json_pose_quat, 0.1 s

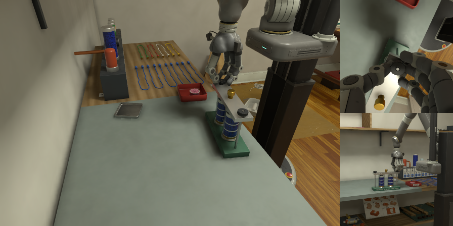R 415 209 190, 0 0 -100, -97 -25 0, 28, tips 0 -23 176, 30 15 176, 0 28 179, -30 15 176. Base. Camera 781 907 548, -19 -81 -56, -97 23 -1
{"arm": {"position": [0.415, 0.209, 0.190], "rotation": [0.002, -0.791, 0.612, 0.000], "gripper": 0.028, "thumb": [0.000, -0.023, 0.176], "index": [0.030, 0.015, 0.176], "middle": [0.000, 0.028, 0.179], "ring": [-0.030, 0.015, 0.176]}, "base": [0.000, 0.000, 0.000]}

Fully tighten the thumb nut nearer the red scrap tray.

{"arm": {"position": [0.414, 0.208, 0.189], "rotation": [0.001, -0.792, 0.611, 0.001], "gripper": 0.033, "thumb": [0.000, -0.026, 0.176], "index": [0.030, 0.019, 0.176], "middle": [0.000, 0.031, 0.179], "ring": [-0.030, 0.019, 0.176]}}
